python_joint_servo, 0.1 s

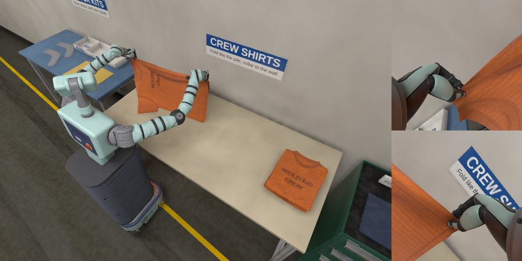R joints 77 42 -27 54 68 -70 28, 747 -280 342, 32 3 -95, 94 12 32, 0, tips 13 28 105, 18 41 105, 4 40 106. L joints 67 60 -33 82 68 -80 60, 674 331 341, 32 3 -95, -94 -11 -32, 1, tips 12 -28 105, 18 -41 105, 2 -41 106. Torso joints 275. Base. Camera -301 -977 1317, 50 39 -77, 58 -82 -3
right.servo_j([1.342, 0.737, -0.475, 0.941, 1.191, -1.217, 0.485])
right.gripper.move(0.000)
right.move_thumb(0.013, 0.028, 0.105)
right.move_index(0.018, 0.041, 0.105)
right.move_middle(0.004, 0.040, 0.106)
left.servo_j([1.175, 1.040, -0.584, 1.440, 1.188, -1.397, 1.055])
left.gripper.move(0.001)
left.move_thumb(0.012, -0.028, 0.105)
left.move_index(0.018, -0.041, 0.105)
left.move_middle(0.002, -0.041, 0.106)
torso.move(0.275)
base.move(0.000, 0.000, 0.000)

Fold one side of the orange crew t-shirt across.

right.servo_j([1.348, 0.755, -0.466, 0.969, 1.150, -1.180, 0.504])
right.move_thumb(0.017, 0.062, 0.088)
right.move_index(0.014, 0.020, 0.093)
right.move_middle(0.004, 0.029, 0.099)
left.servo_j([1.207, 1.022, -0.572, 1.403, 1.143, -1.339, 1.008])
left.gripper.move(0.000)
left.move_thumb(0.017, -0.061, 0.088)
left.move_index(0.015, -0.021, 0.094)
left.move_middle(0.005, -0.029, 0.099)
